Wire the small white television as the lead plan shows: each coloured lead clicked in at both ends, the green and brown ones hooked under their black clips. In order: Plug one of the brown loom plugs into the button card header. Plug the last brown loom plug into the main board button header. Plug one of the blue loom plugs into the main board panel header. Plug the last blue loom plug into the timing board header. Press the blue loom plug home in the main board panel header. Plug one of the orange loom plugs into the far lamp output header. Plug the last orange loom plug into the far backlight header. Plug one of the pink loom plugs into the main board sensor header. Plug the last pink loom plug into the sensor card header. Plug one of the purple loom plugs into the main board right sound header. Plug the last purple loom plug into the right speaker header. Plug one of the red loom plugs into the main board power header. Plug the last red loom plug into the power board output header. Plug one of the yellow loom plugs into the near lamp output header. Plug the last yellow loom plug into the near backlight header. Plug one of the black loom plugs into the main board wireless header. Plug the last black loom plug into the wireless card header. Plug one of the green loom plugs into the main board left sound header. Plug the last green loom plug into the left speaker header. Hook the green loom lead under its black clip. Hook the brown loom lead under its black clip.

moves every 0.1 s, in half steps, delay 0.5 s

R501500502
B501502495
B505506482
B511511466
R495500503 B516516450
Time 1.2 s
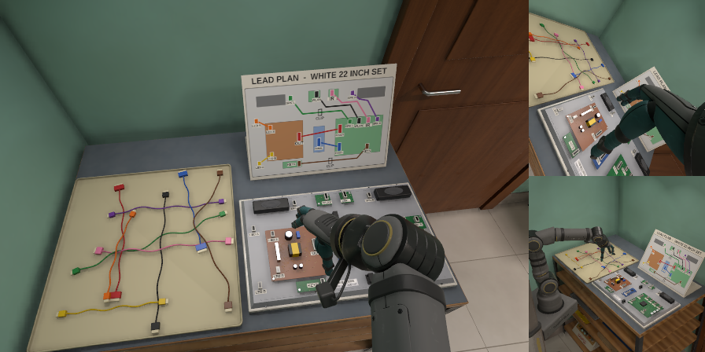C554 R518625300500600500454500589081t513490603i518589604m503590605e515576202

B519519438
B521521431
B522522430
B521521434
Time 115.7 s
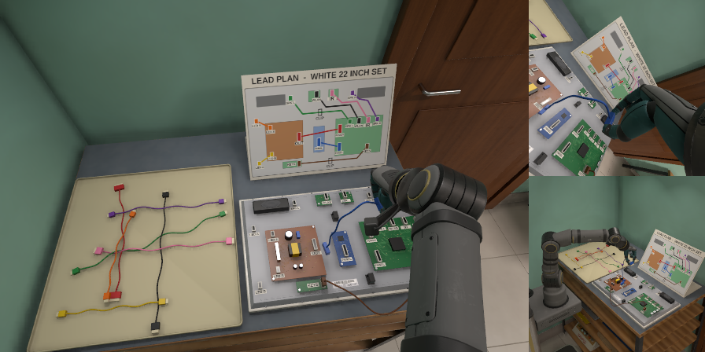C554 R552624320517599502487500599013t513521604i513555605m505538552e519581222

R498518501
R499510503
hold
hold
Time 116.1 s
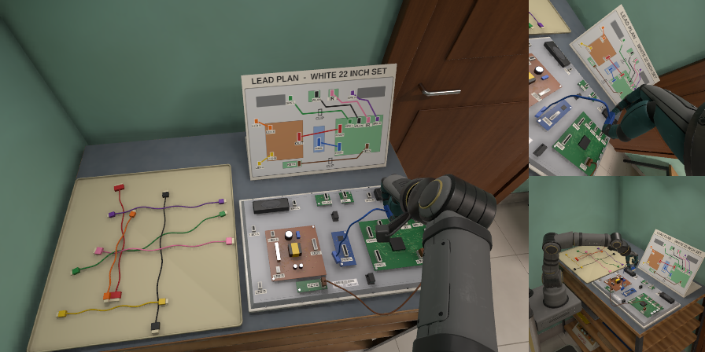C554 R557629319517598501489501599013t513521604i513555605m506538552e522582222

hold
R509530499500500507500
R520558497499500514500
R526574496497500525500
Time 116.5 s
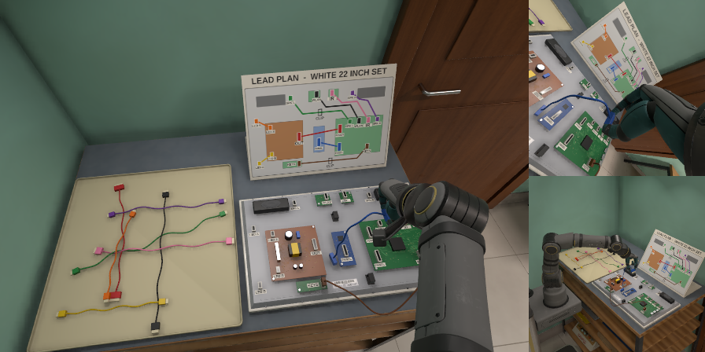C554 R557632319517598501489501599013t514521604i513555605m506538552e522582222

R526572496495500534500
R522562498495500541500
R521558499494500544500
R521554499494500544500
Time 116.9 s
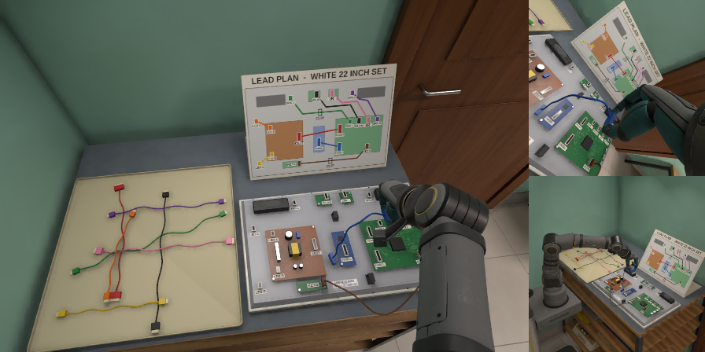C554 R557634319516599501489501599013t514521604i513555605m506538552e523582222

R521554499494500544500
R521554499495500545500
R521554499495500545500
R521554499495500545500
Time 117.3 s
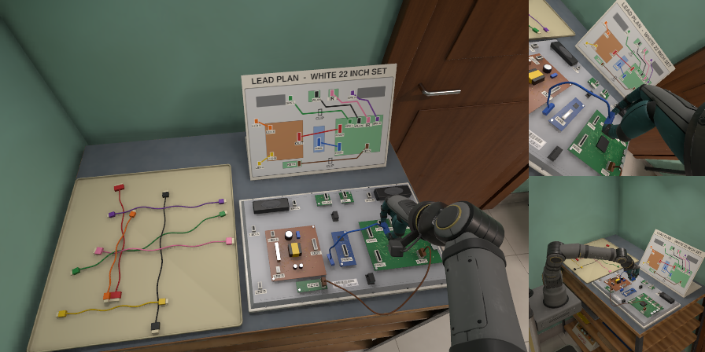C554 R561647318493600498489501599013t514521604i513555605m506538552e538589223

R521554499494500544500
R518554498494500544500
R518554498493500542500
R513552499495502534500
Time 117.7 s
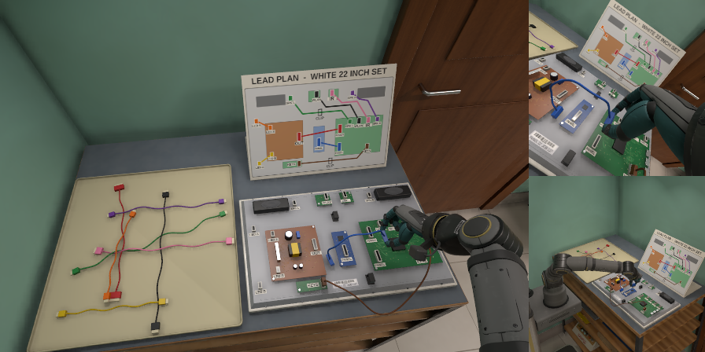C554 R564655318468595495489501599013t514521604i513555605m506538552e551600225

R509550499
R503542501499500510500
R500534500
hold
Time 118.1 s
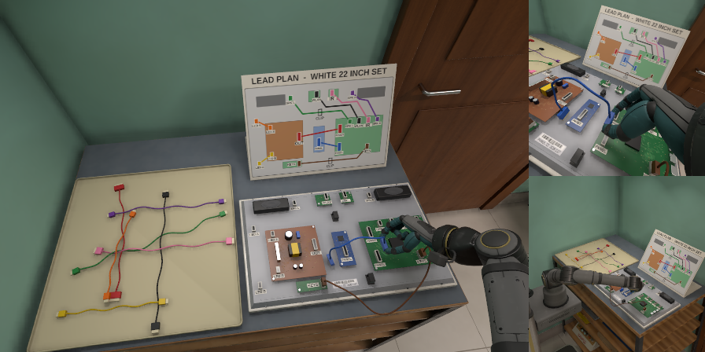C554 R566664317445583492488501599013t514521604i513555605m505538552e560612228

R498510501
hold
hold
hold
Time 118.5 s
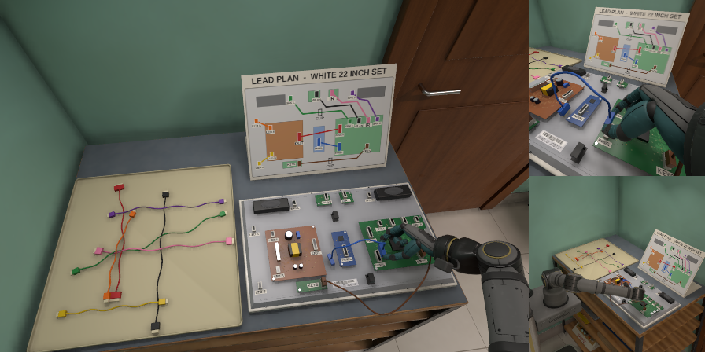C554 R567671317437578492488501599013t514521604i513555605m506538552e563619230

hold
hold
hold
R500502500505500497500
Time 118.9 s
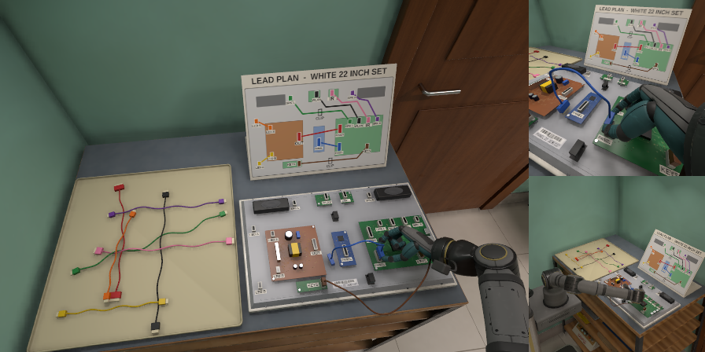C554 R567673317437577491488501599013t514521604i513555605m505538552e563619230

R500504500510498496500
R500506500510498496500
R500508500506498499500
R500508500
R500508500503498501500t500512497
Re500502500
R498506501504498500500
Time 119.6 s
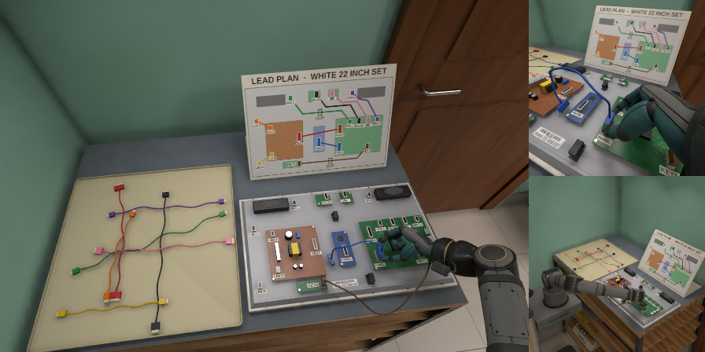C554 R567673317438578493488499599013t514521604i513555605m506538552e563619229

hold
hold
R498504501
hold
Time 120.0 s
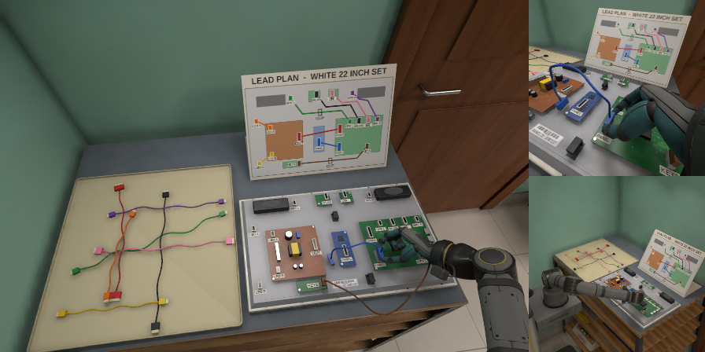C554 R567674317439579495487496599013t514521604i513555605m505538552e564620228

hold
R498506501t500519494i503481493m500500501
R498506501500498500500t501524492i504476490
R498508501503498501500
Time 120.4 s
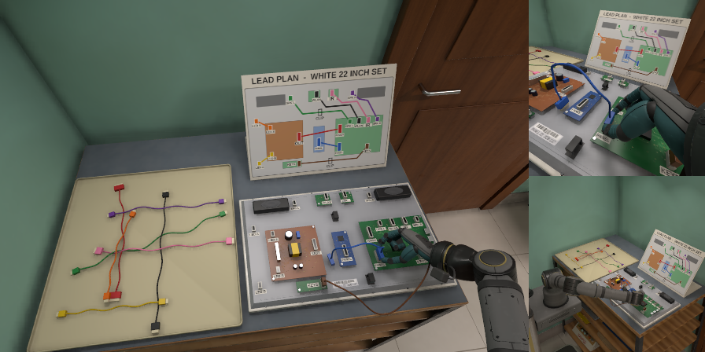C554 R567674317439579496486494599013t514521604i513555605m505538552e564621228

R497510499t501524492i504476490
R497510499503498501500t501525491
hold
R498508501
hold
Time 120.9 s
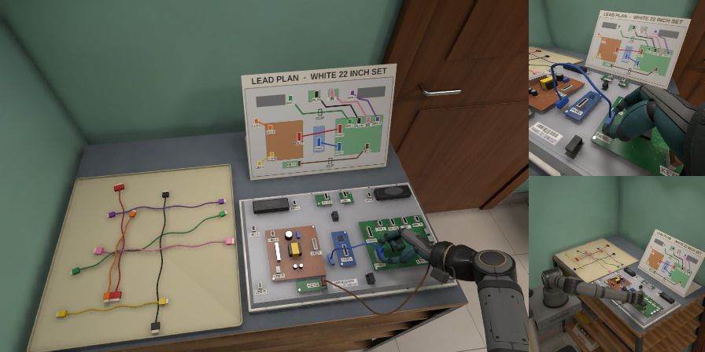C554 R567675317439579496486494599012t514521604i512555605m506538553e564621228

hold
hold
hold
hold
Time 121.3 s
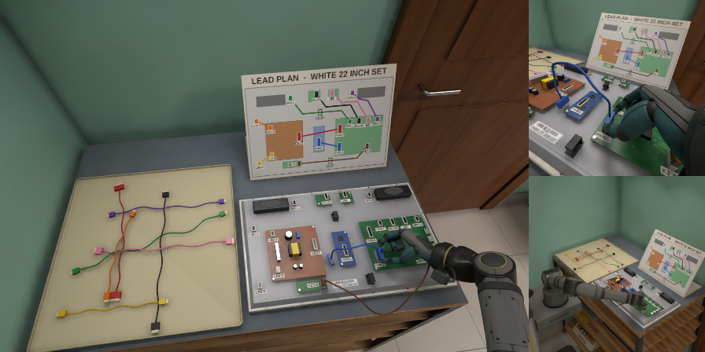C554 R567675317438579497485492599012t514522604i514555605m506538553e564622228

hold
hold
R497510499502498499500
R497512499504498500500
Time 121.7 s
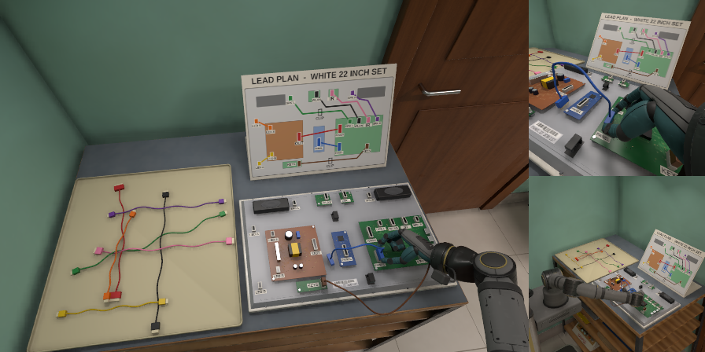C554 R567675317438579497485492599012t514522604i514555605m506538553e564622228

hold
hold
R497510502500498500500
hold
Rt499524492i503475490m500500499
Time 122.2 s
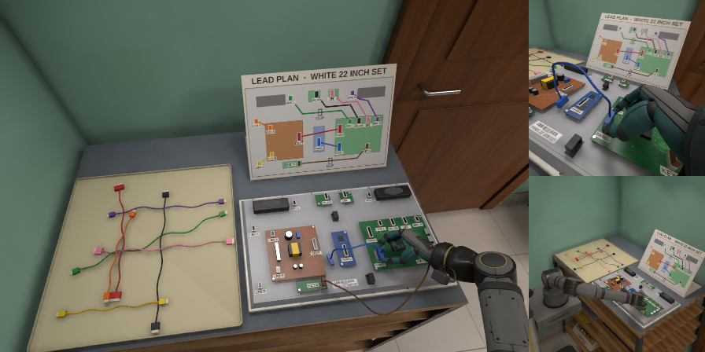C554 R567675317438579497485492598012t514522604i514555605m506538553e564622228

hold
hold
hold
hold
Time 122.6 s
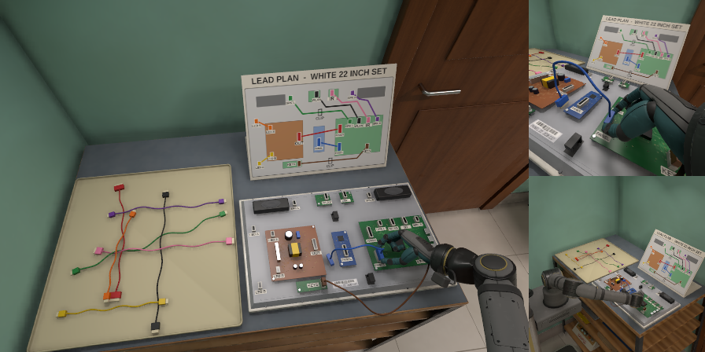C554 R567675317438579498484490598012t515522604i514555605m506538553e565623227

hold
R498508501497500499500t499526490i503474488
Rt499528489i503472487
R497510499500500500500
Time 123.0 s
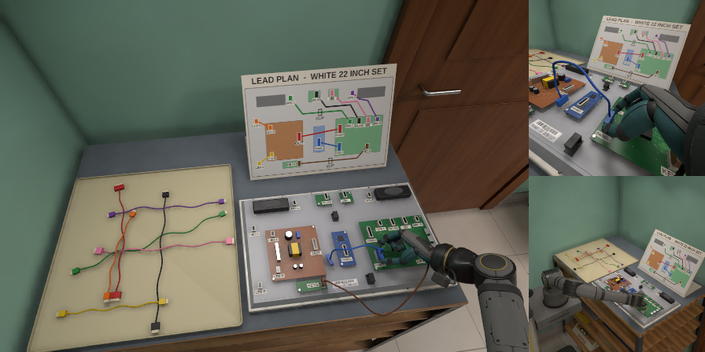C554 R567675317438579498484490598012t515522604i514555605m506538552e565623228

R497514499504496500500i503472487
R497518499507494500500
R497520499507494500500
hold
hold
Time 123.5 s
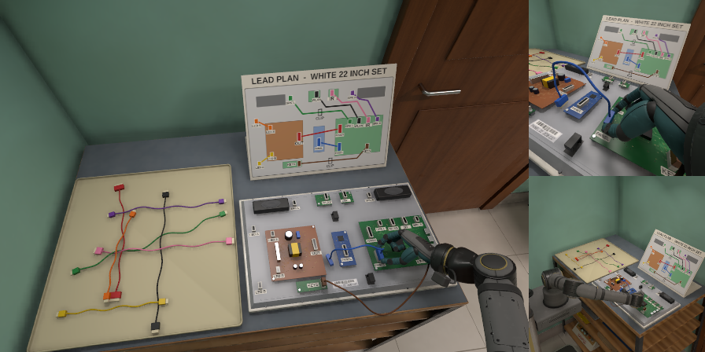C554 R568675317438579498484490598012t515522604i515555605m506538552e565623228

R497510499
hold
hold
hold
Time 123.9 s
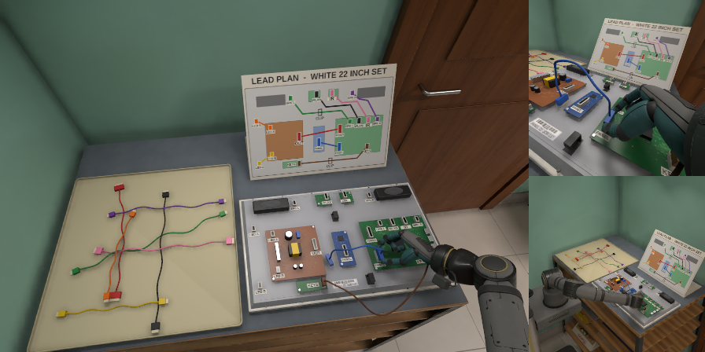C554 R567677317438578499482486597012t514522604i514555605m506538552e565625227

hold
hold
hold
R497508502494500499500
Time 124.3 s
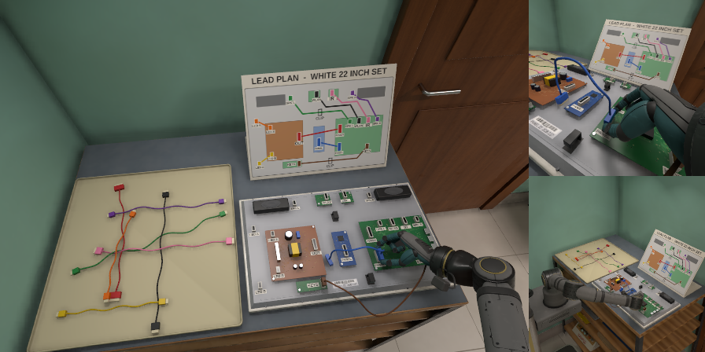C554 R567677317438578500482486597012t514522604i514555605m506538552e565625227

R497508502489500497500
R497510502492498498500
R496516500499496498500
R497520499507494500500
R497522499510492501500
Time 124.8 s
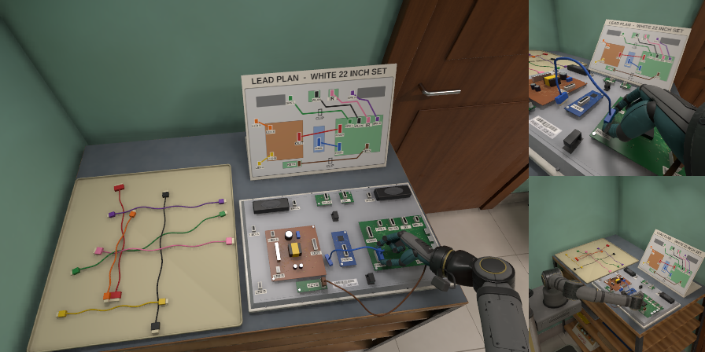C554 R567677317438578500482486597012t514522604i514555605m506538552e565625227

R497522499
hold
Rt501527490
hold
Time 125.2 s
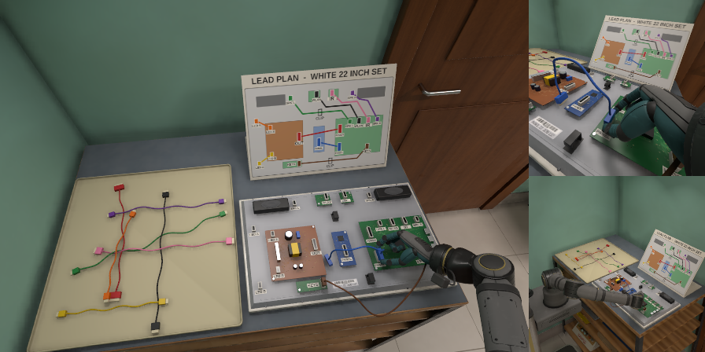C554 R567677317438579498481488597012t514522604i514555605m506538552e565625228

hold
hold
hold
hold
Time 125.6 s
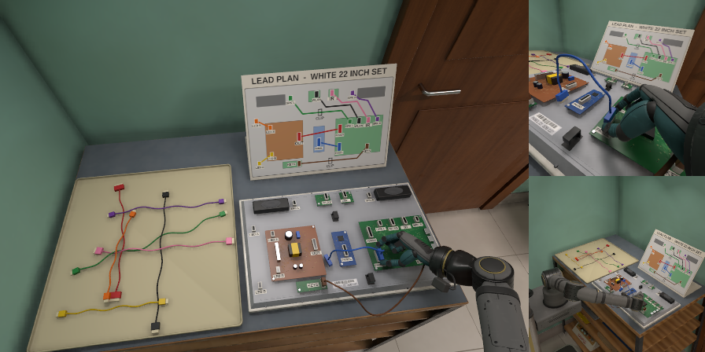C554 R567678317438578499479484596011t515522604i514555605m506538552e566627228

R497506499
R500500500500500500500
R500498500
hold
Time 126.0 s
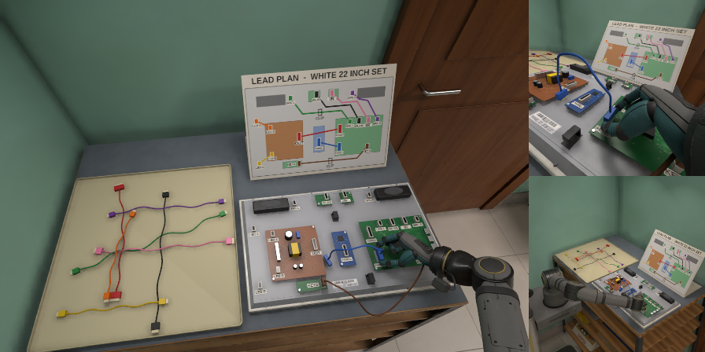C554 R568678317438578499478484596011t517522604i514555605m506538552e566627228

hold
hold
Rt499514496i501484495
Rt501500500i500499500
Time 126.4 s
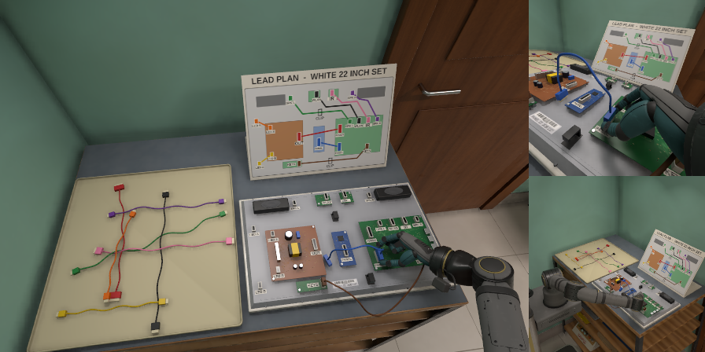C554 R568678317438578499478484596011t517522604i514555605m506538552e566627228

Rt500499500i500501500
Rt500498500i501501500
Rt500498500i501501500
Rt500497500i501502500
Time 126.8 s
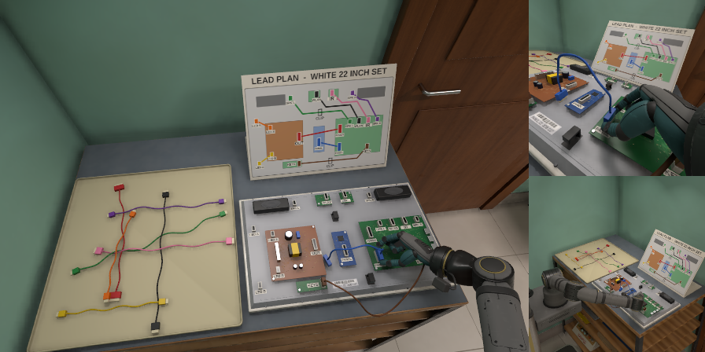C554 R568678317438578499478484596012t516522604i514555605m506538552e566627228

Rt500497500i501503500
hold
Rt499499500i500501500m500499503
Rt498500500i499500499m500499505
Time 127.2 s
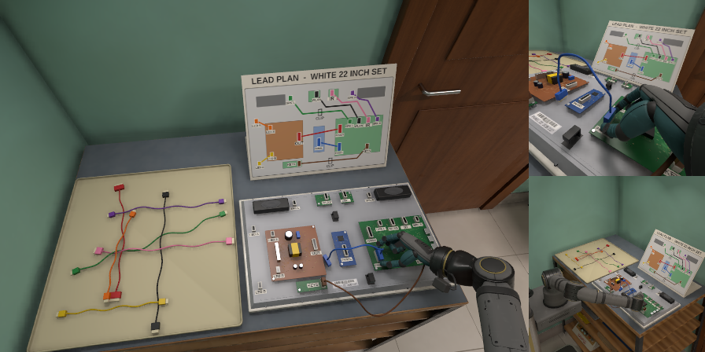C554 R568678317438578499478484596015t517520604i514558606m506538552e566627228

Rt497500500i498500499
Ri498500500m500500505
Rt498500500m500500505
hold
Rm500500503
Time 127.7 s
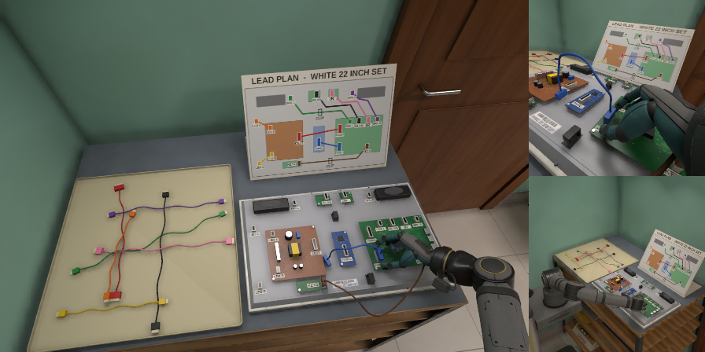C554 R568678317438578499478484596019t517517604i515561606m506537553e566627228

hold
hold
hold
hold
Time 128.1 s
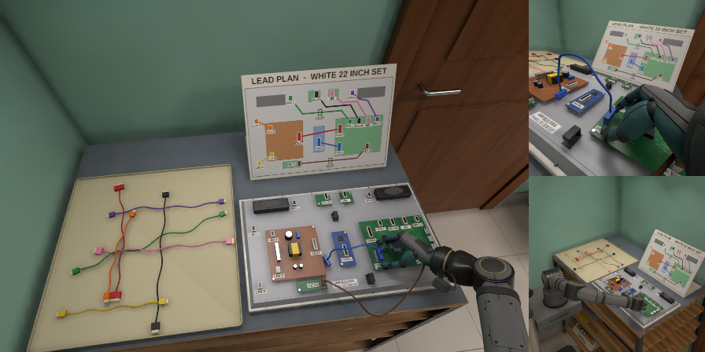C554 R568678317438578499478484596019t514517604i513561606m506536560e566627228

R501498502
hold
hold
R498500501
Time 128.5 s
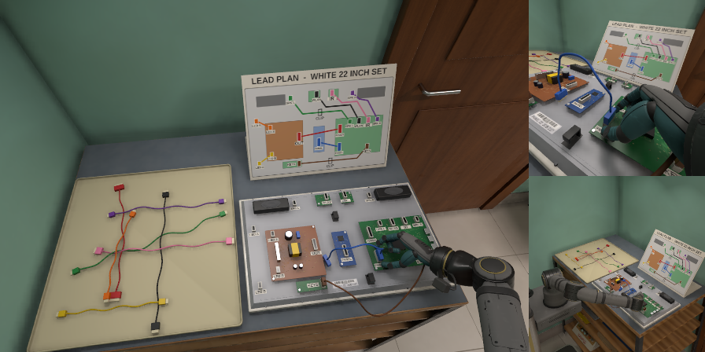C554 R568678317438578499478484596019t513517604i513561606m506536562e566627228

hold
hold
hold
Rt499498501i500502500
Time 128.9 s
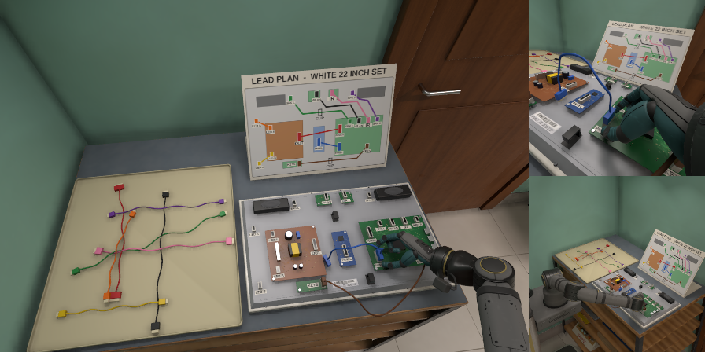C554 R568678317438578499478484596019t513517604i513561606m506536562e566627228

hold
Rt500499500
Rt500499500
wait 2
R506490501
R510480501
R515466502
R517454501
R520440502
R522430501
R522424501e489472516
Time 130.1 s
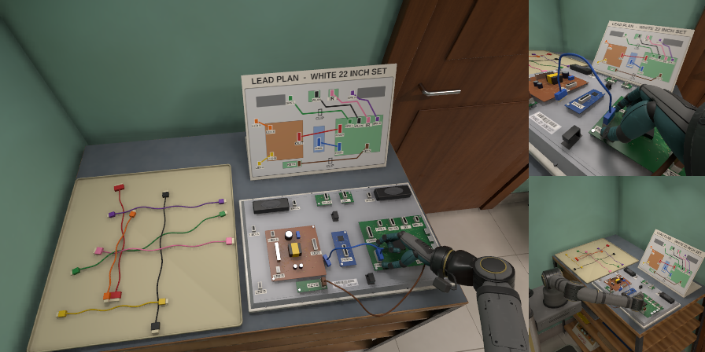C554 R568678317438578499478484596021t513516605i513563606m506536562e566627228

R522424501
R514444501
hold
hold
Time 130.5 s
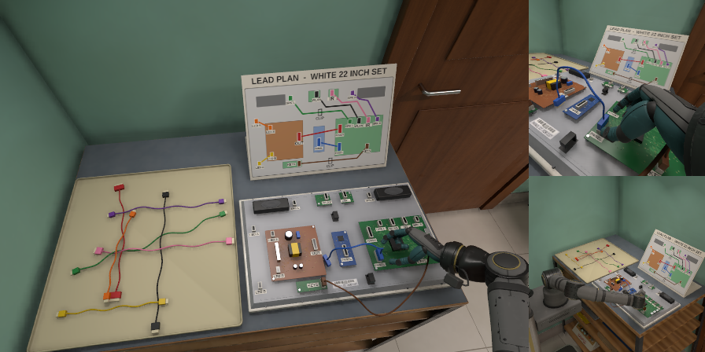C554 R571669317438578499478484596021t513516605i513563606m506536562e565624229

hold
R499500503
hold
hold
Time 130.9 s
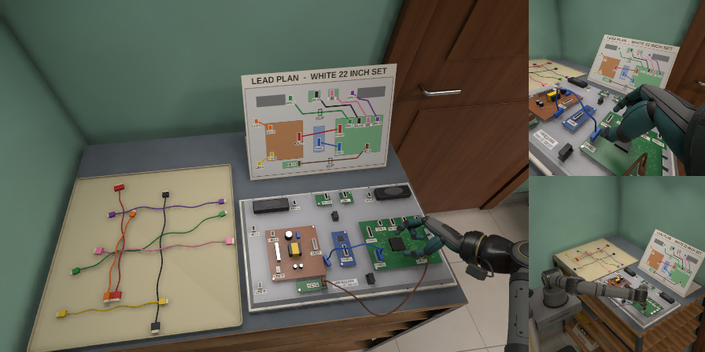C554 R575658317438578499478484596021t513516605i513563606m506536562e563621231

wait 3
R500458500
R500426500
R498426501
R497456502
hold
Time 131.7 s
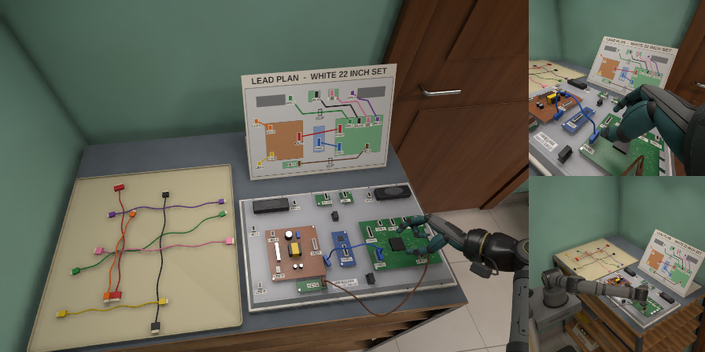C554 R575658317438578499478484596021t513516605i513563606m506536562e563621232

hold
hold
hold
B499498500
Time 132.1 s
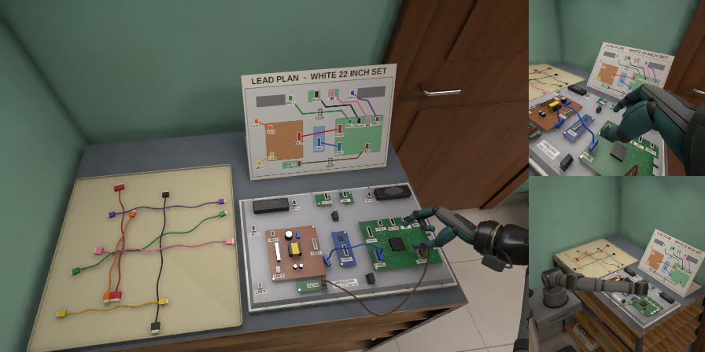C554 R575648317438578499478484596021t513516605i513563606m506536562e562618232

B497490500
B493478500
B488466500
B485456500
B482448500
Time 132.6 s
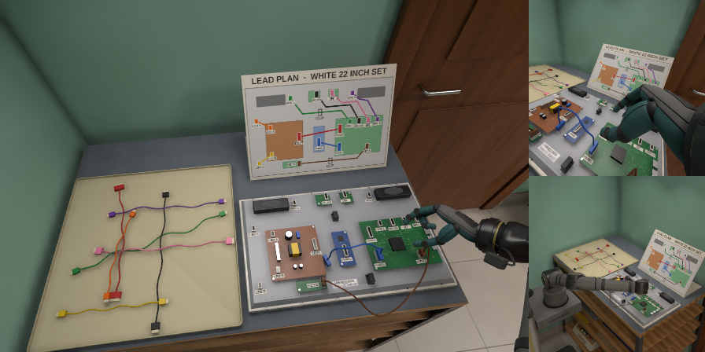C554 R575647317438578499478484596021t513516605i513563606m506536562e562618233

B480442500
B479438500
B478436500
B478436500
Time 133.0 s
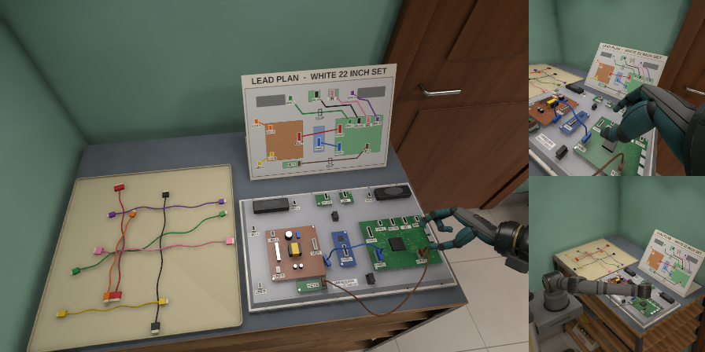C554 R588647314438578499478484596021t513516605i513563606m506536562e575618230

B479439500
B481444500
B484452501
B487461501
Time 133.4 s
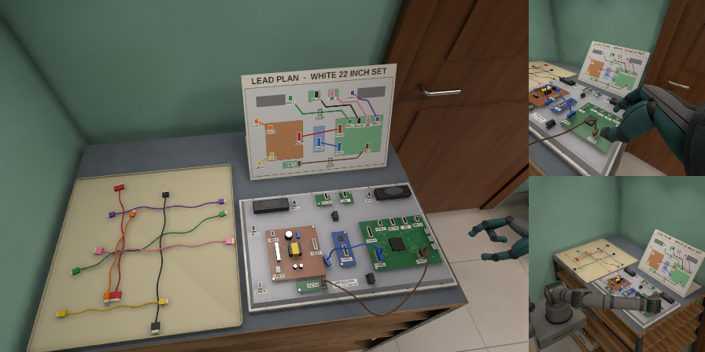C554 R614647308438578499478484596021t513516605i513563606m506536562e601618224

B490471500
B494483500
hold
hold
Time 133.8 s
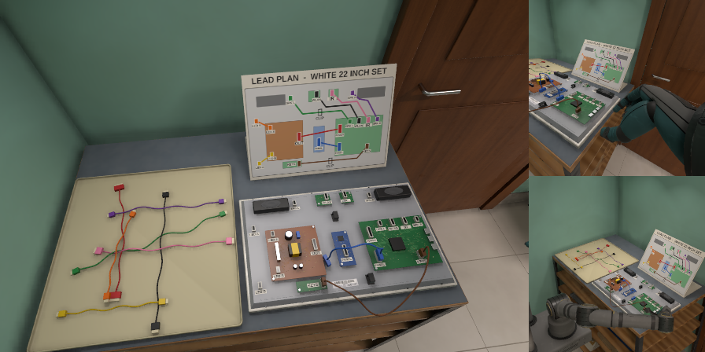C554 R636647303438578499478484596021t513516605i513563606m506536562e620618219

hold
hold
hold
hold
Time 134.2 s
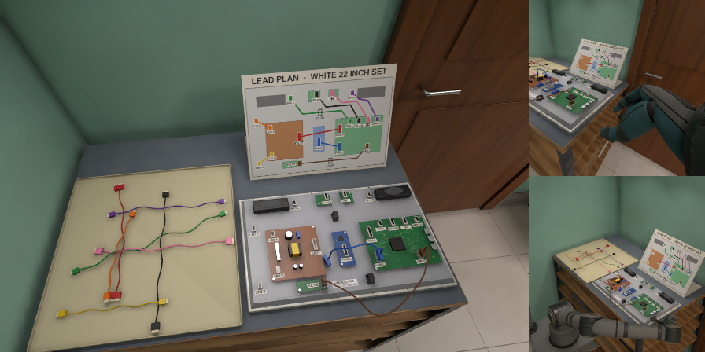C554 R647647301438578499478484596021t513516605i513563606m506536562e633618216

hold
hold
hold
R498462501
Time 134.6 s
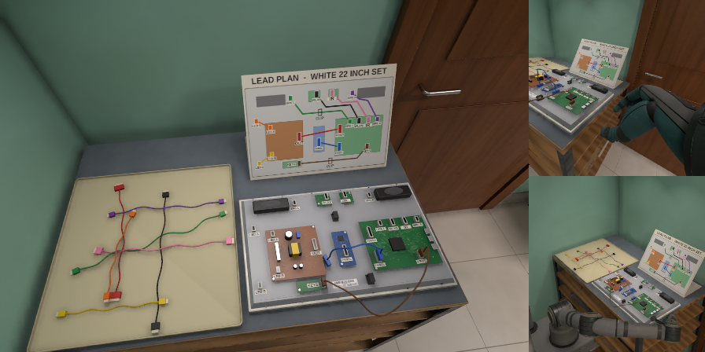C554 R646647301438578499478484596021t513516605i513563606m506536562e633618217

R498432501
R498432501
hold
hold
R498496501
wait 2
R498498501
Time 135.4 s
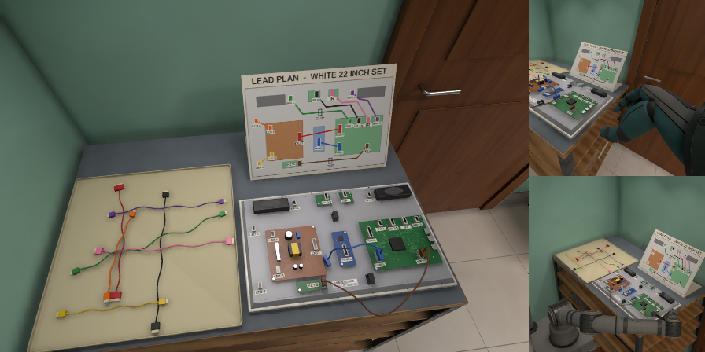C554 R646640301438578499478484596021t513516605i513563606m506536562e632616218

R497488499501500497500
R493466497500502493500
R487440494501504486500e487468482
R476412491501506478500e479454473
R465386489503510470500e469442465
R448368488503512463500e454428460
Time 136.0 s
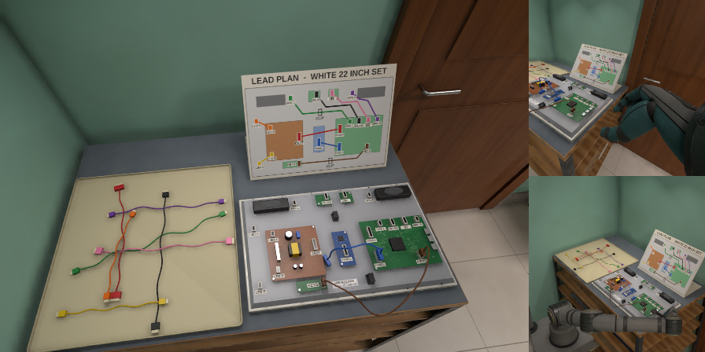C554 R646638301438578499478484596021t513516605i513563606m506536562e632615218

R425354485502514454500e440420455
R400352486501516445500e423414456
R374358490501516436500e408414458
R347374500501518429500e392416465
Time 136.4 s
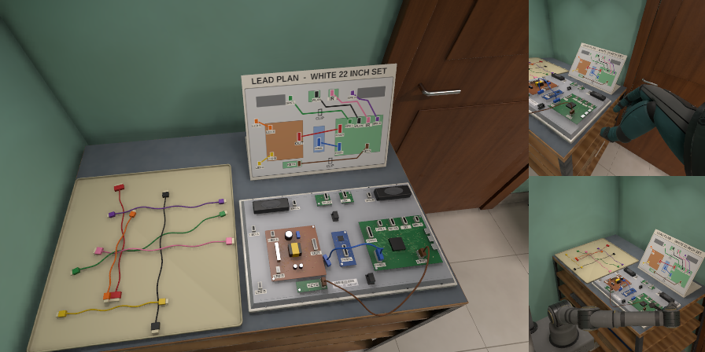C554 R644630300443582500479485597021t513516605i513563606m506536562e630611216

R324400512501518425500e378422477
R306436525501516422500e371434488
R299472536504514427500
R298506546509508434500
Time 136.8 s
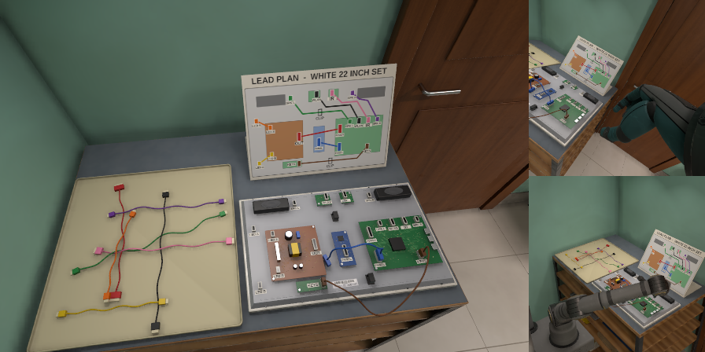C554 R632604297470595505484489598021t513516605i513563606m506536562e617594207

R301534550512500443500e393474514
R306562551512494450500e404482519
R315588546509488457500e412490526
R328612540506482464500e423496531
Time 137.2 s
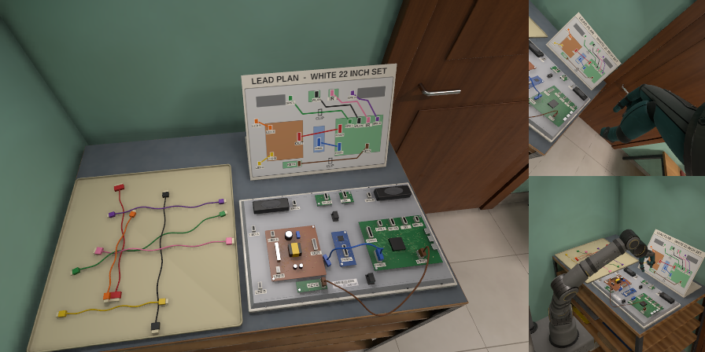C554 R605588300513599506491495599021t513516605i513563606m506536562e596583205

R341628532503478470500
R359636523500476477500
R376636513498476482500
R396628503495478489500e461510536
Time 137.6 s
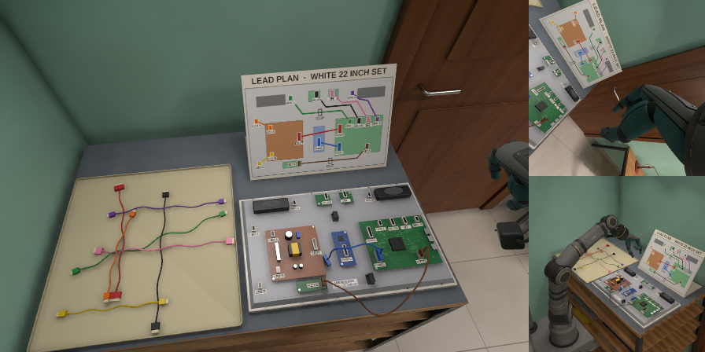C554 R573594308545589511490492599021t513516605i513563606m506536562e579579208

R414614494495480491500e472510534
R434596491492482495500
R450576491493486497500
R465552493496490500500
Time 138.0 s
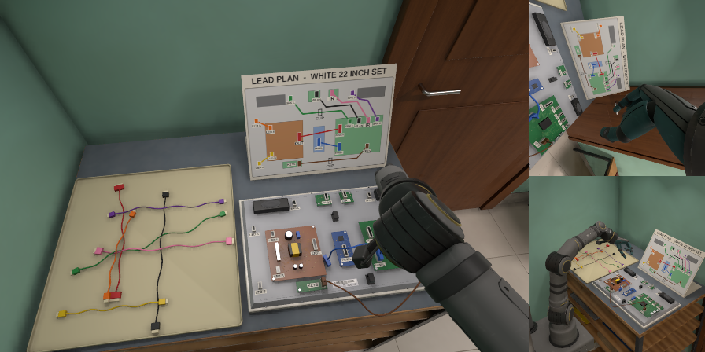C554 R548614314558579518478494597021t513516605i513563606m506536562e568580214

R481528495
hold
hold
hold
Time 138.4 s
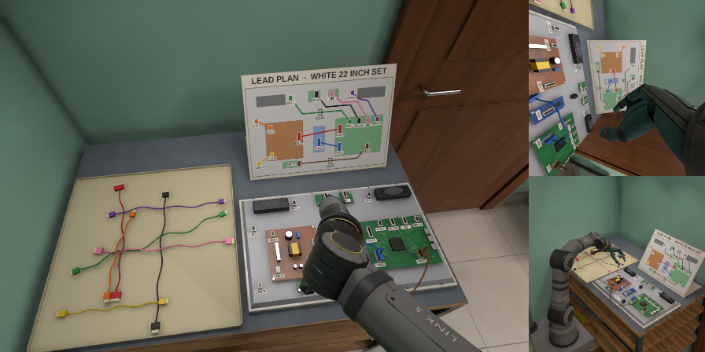C554 R535631314561576522468498595021t513516605i513563606m506536562e565581218

hold
hold
hold
R506500501
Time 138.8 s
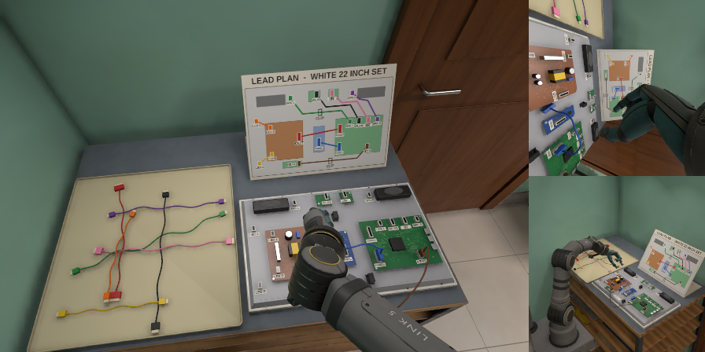C554 R530638313560577523464500593021t513516605i513563606m506536562e563581220

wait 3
R501498502
hold
hold
R500526500i500501500
